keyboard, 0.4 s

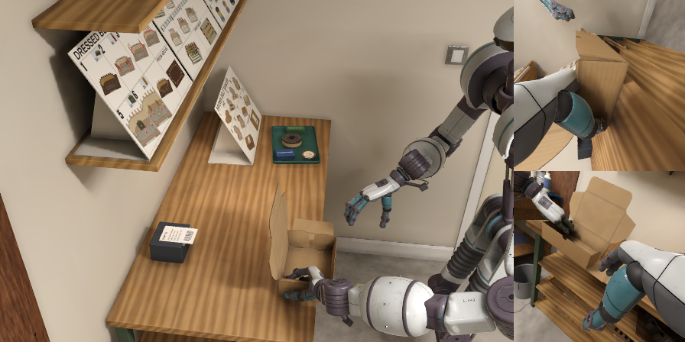R 374 1231 1472, -21 95 -21, -96 -24 -14, 100, tips 22 -2 153, 30 118 155, 6 118 154. L 93 1277 1197, -75 62 23, -25 6 -97, 5, tips 23 -46 153, 30 -71 154, 6 -71 154. Base. Camera 2149, 0 57 82, 100 0 0

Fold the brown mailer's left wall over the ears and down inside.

R> a3 r7 w11 k3 e11 j11 x1 L> d5 f1 s3 q1 x5 thumb 0 -2 -1 index -1 3 0 middle 1 1 0
